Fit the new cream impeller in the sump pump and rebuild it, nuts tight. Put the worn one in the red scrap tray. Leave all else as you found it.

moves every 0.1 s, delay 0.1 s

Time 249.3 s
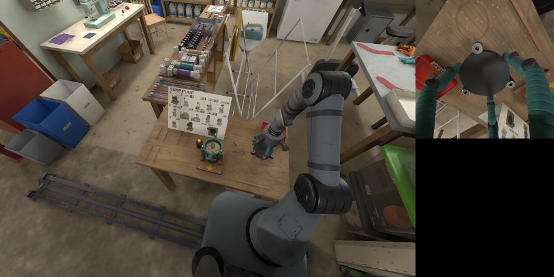C557 R577697359500600501475501403109e578570337 E515557

R471467500e479476485
R472467500e481477484
R473468500
R472468500500500500500
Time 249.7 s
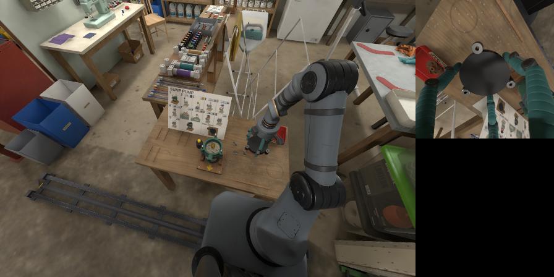C557 R565683359500600500475500403109e569559330 E515557

R470471501
R467474501
R464479501
R461485501
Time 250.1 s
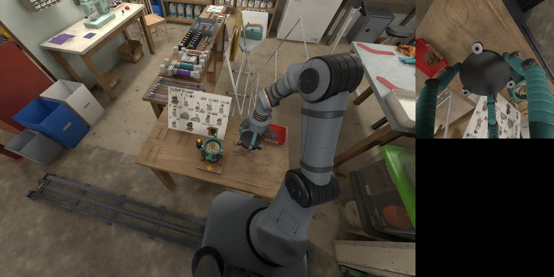C557 R552671359500600500475500403109e562552323 E515557

R458491501
R456495500
R454497500
R454497501
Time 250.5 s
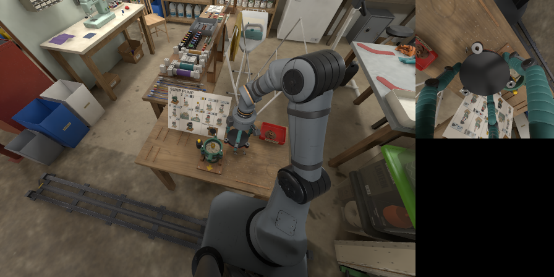C557 R533667359500600500475500403109e551550322 E515557

R454497500
R456498501
R462501501
R468504500
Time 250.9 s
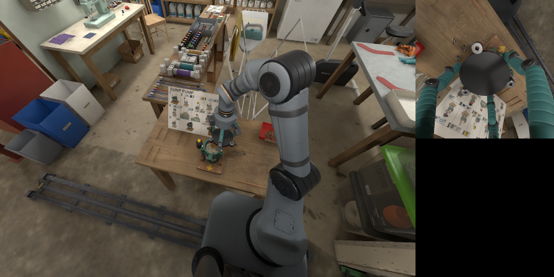C557 R514666360500600500475500403109e539552324 E515557

R477507500
R485509500
R493510500
R497510500
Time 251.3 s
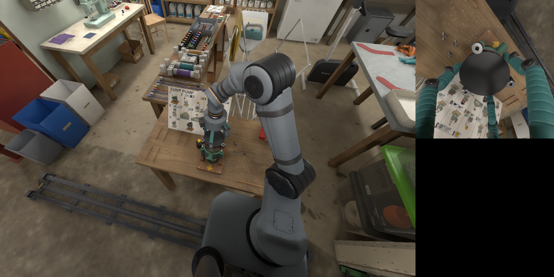C557 R505670360500600500475500403109e531555326 E515557

R500507500
R500504500
hold
hold
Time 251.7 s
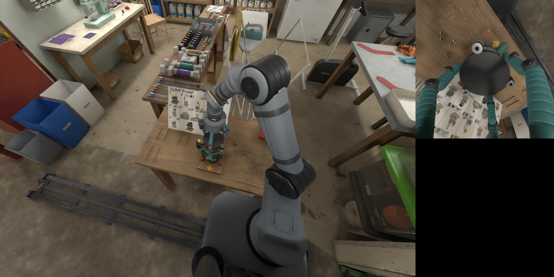C557 R505673360500600500475500403109e530556328 E515557

hold
R501501500
R501503500
R500507500
R500509500
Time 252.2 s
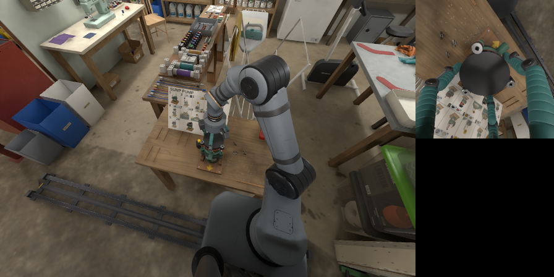C557 R505674360500600500475500403109e530557328 E515557

R500508500
R500505500
R500502500
hold
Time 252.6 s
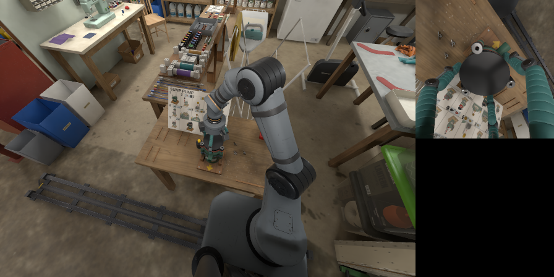C557 R505677360500600500475500403109e528558329 E515557

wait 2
R500501500
R500503500
R500506500
R500509500
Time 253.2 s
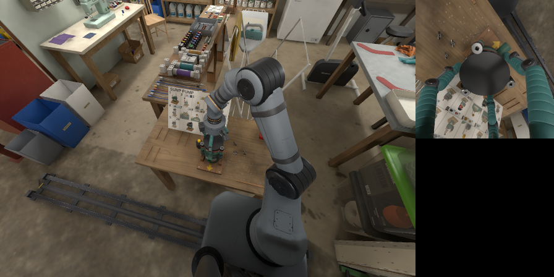C557 R505678360500600500475500403109e528559330 E515557

R501510500
R501512500500500500500
R501516500
R501516501
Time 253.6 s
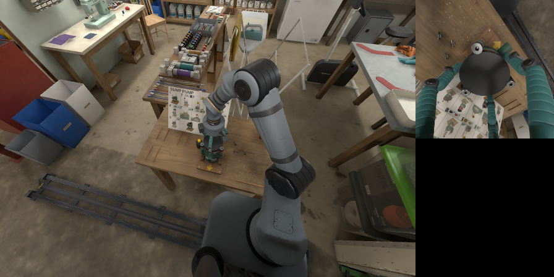C557 R505680360501600500475501403109e526561332 E515557

R500507500
R500503500
hold
hold
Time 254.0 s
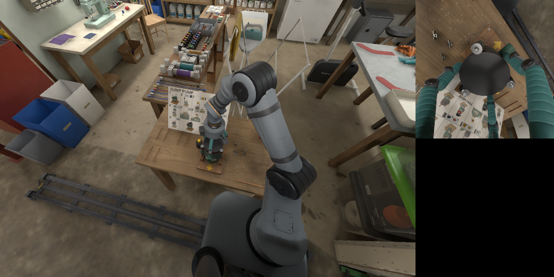C557 R505685360499600501474501403109e526563333 E515557

R500503501499500499515
hold
hold
hold
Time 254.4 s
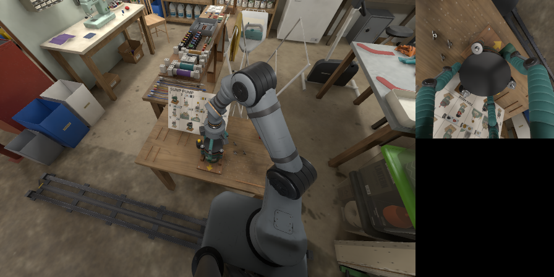C557 R505685360499600500474500403117e526563333 E515557

hold
hold
hold
R500496500
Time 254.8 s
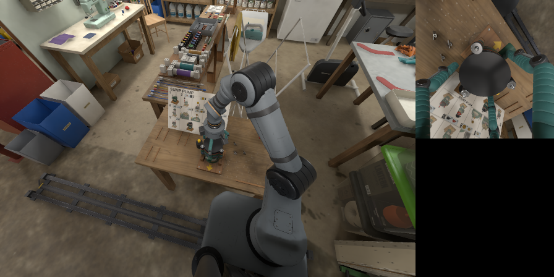C557 R505685360500600500474500403124e526563333 E515557

R500491499
R500483499
R501477500
R502471501500499500500
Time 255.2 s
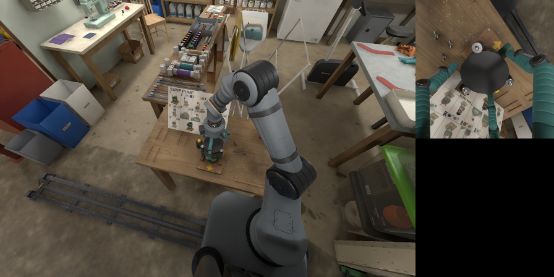C557 R505682360500600500474500403124e527561331 E515557

R504469502500497500460
R513474504500493499460
R525482506499487499460
R540491510499480500460
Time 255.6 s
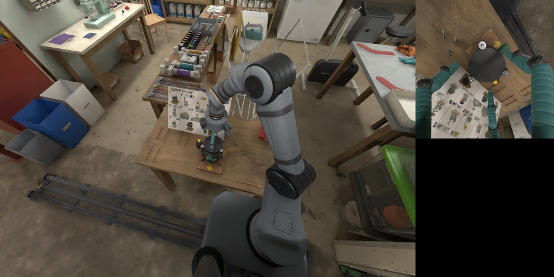C557 R507669361500600501480501402117e532554326 E515557

R550498513500475500460
R553507513500471500460
R549515513500469500460
R539527511500469500462
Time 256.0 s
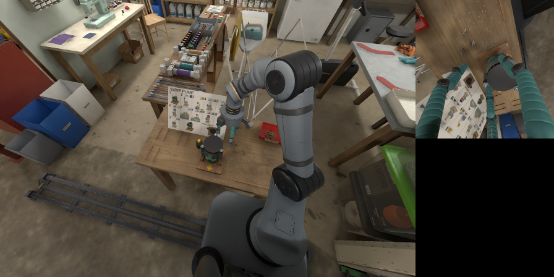C557 R527668365500600500515500401082e545553327 E515557

R528539508500469500500
R517550505500468499500
R509558503500468499500
R505560501501470500500
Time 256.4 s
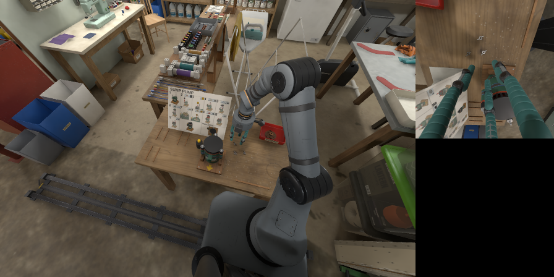C557 R540684369500600499558500419046e551563336 E515557

R504559501501473501500
R504551501501479500500
R503542501501485500500
R500528501501491500500e499524505
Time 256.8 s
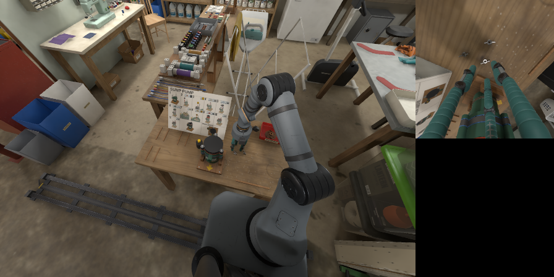C557 R543709369500600499585499447044e549581348 E515557

R500516500
R500507499
hold
hold
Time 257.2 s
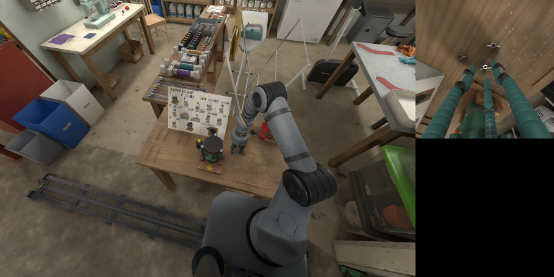C557 R543718370500600500589499454044e549589350 E515557

hold
R501502499
R503506497500502500500
R503513497
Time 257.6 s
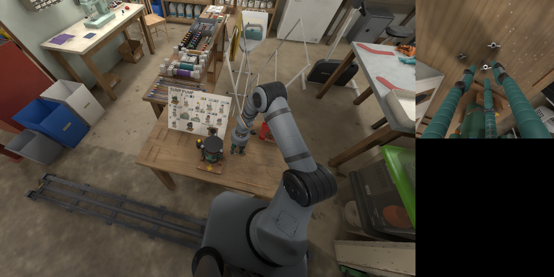C557 R543718369500600500589500454044e549589350 E515557

R502517498500502500500
R500516500
R500511500501500500460
R500505500501500500460
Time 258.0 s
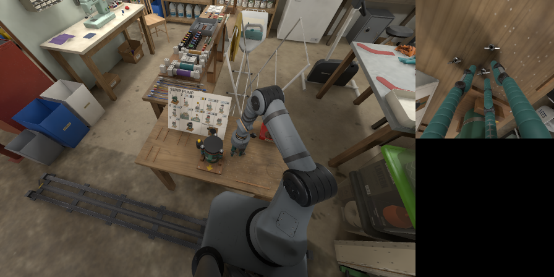C557 R544724368500600500588499452044e549594351 E515557

R500501500500500501460
R500500500500500500462
R501500500500500500500
hold
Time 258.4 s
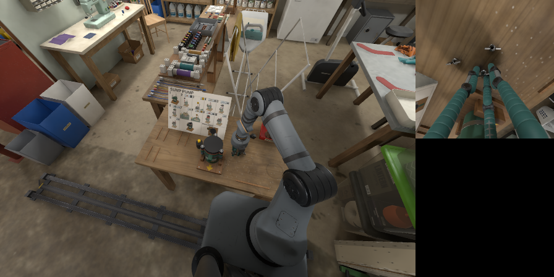C557 R544726369500600500588500452022e549596352 E515557

hold
hold
hold
hold
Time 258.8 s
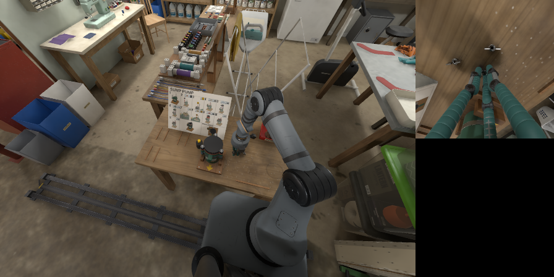C557 R544725368500600500588500452015e549595352 E515557

hold
hold
R500496500
R500491500
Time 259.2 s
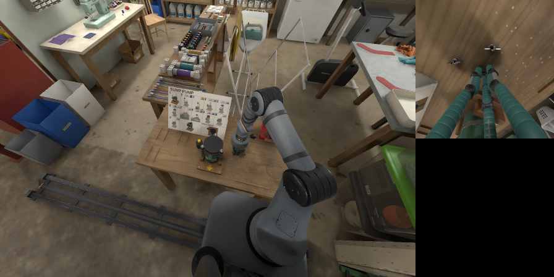C557 R544725368500600500588500452015e549595352 E515557

R500483500
R499475500
R498464499500497500500
R497457499499495500500
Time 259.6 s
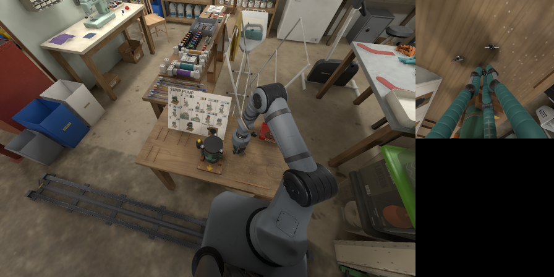C557 R544718368500600501588500452015e550589349 E515557

R496449499499492500500
R495443499499489500500
R494439499499486500500
R492438498499485500500
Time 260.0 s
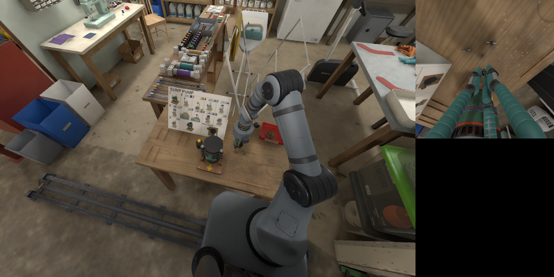C557 R542697368500600501593501462015e551571341 E515557

R489443494499485499500
R484449490499485499500
R475460483499485500500
R467473475499485500500
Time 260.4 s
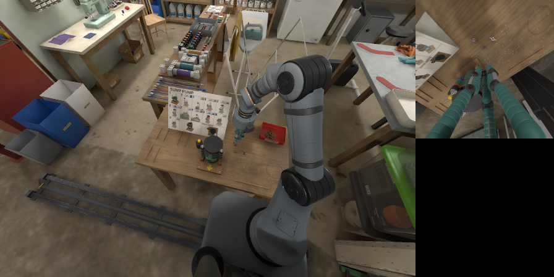C557 R538672366500600501599500483015e552555328 E515557

R461486470499486500500
R461497469499487500500
R468506474499490500500
R478511482499494500500
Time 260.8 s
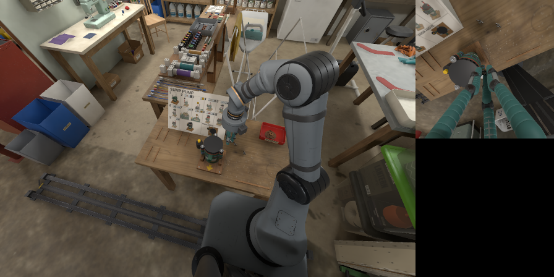C557 R523665354500600501600500504015e545549319 E515557

R489515491499497501500
R496517497
R500515500
R500511500
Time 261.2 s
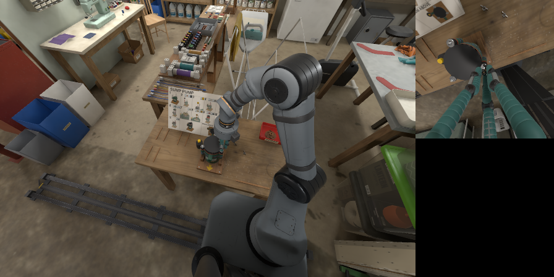C557 R516671349500600500599500510015e540552320 E515557

R500506500
R500504500
hold
hold
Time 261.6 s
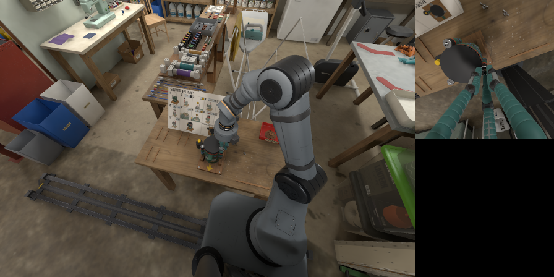C557 R516674349500600500599500510015e538553321 E515557

hold
hold
R500502500
R500504500500504499500
R500503499500524499500
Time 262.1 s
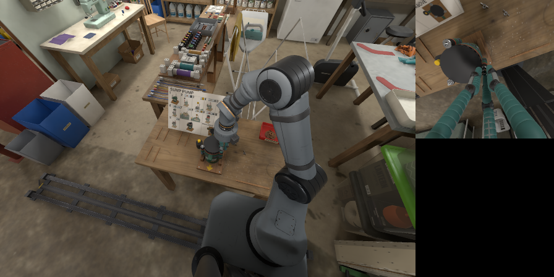C557 R516675349500600500599500510015e538553322 E515557

R500502499501547499500
R500502499501558499500
R499502499500559499500e501502498
R499502499500560499500
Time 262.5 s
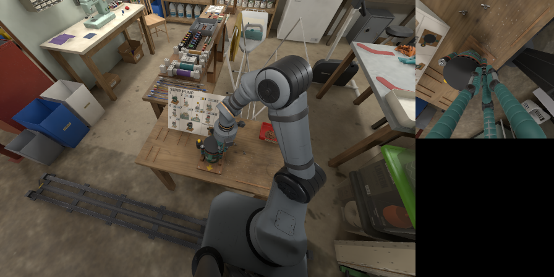C557 R516675349500600500589500455015e537553322 E515557

R499502500500560499500
R499501500500561499500
R499501500500560499500
R499501501500561499500
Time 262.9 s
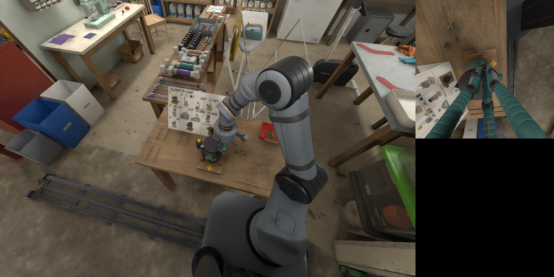C557 R516675348499600500523500403014e538554321 E515557

R499501501500560499500
R499501501500559499500
R499501502500560499500
R499501502500560499500
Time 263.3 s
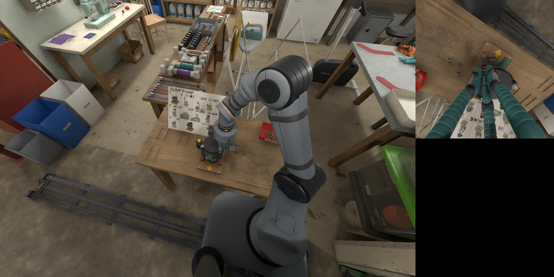C557 R515675348499600501438500421014e537553322 E515557

R500501502500560499500
R500501502499559499500
R501500502499559500500
R501500502500560500500
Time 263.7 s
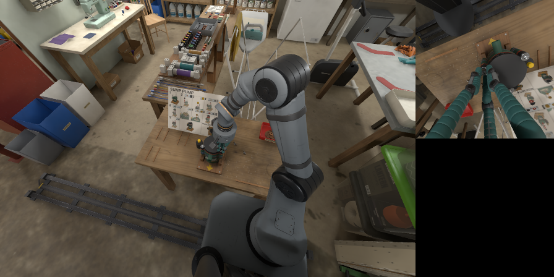C557 R515675349500600500400500498015e536553322 E515557

R501500502500560500500
R501500501500560500500
R502500501500559500500
R502500501500559500500
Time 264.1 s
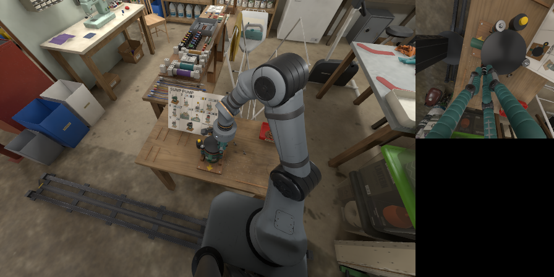C557 R515675349500600500436500576015e536553323 E515557

R502500500501560499500
R502500500501560499500
R502500500500555499530
R501500500500535499500
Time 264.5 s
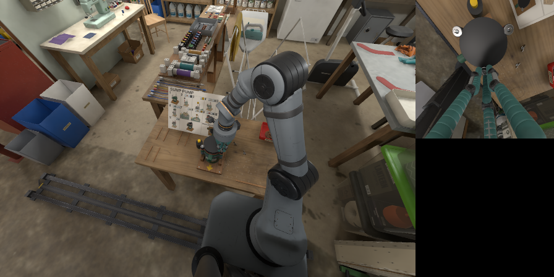C557 R516675349500600500518500598015e535552323 E515557

R501500500500513500500
hold
hold
hold
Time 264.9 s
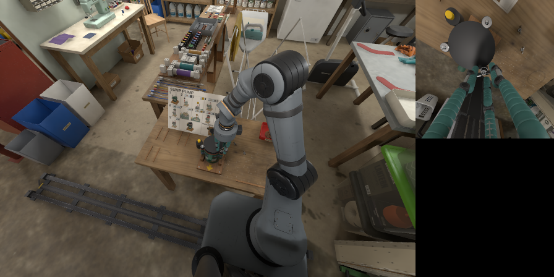C557 R516675349499600500548500588037e535552324 E515557

R499500499500495499500
R499500499500475500500
R498500498500454500500
R499500499500444500500
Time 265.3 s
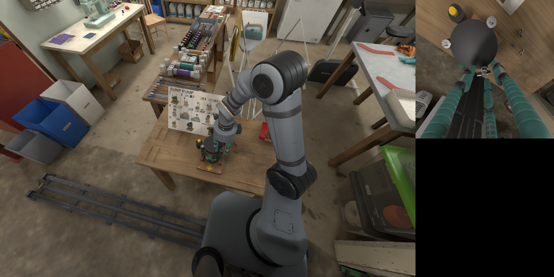C557 R516675349500600500533500594045e535552323 E515557

R500499500500442500500e504502497
R500499500500441501500
R501500500499441501500
R500500500499442500500
